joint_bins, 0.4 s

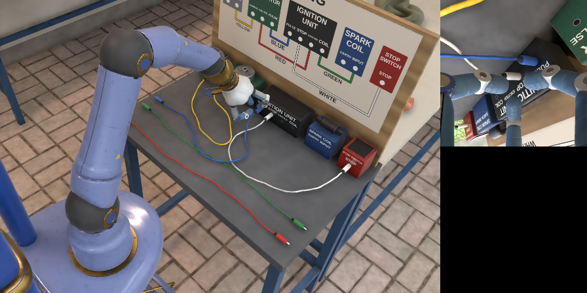R joints -11 21 -2 107 -43 27 44, 620 13 66, 54 -24 -81, 84 7 54, 21, tips 0 -15 131, 18 10 133, -17 10 133. Torso joints 377. Base. Camera -163 -535 910, 52 44 -73, 69 -72 5

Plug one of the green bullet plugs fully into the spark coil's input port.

129 116 113 142 134 142 160 51 128 127 128 128 128 128 128 128 128 128 128 128 128
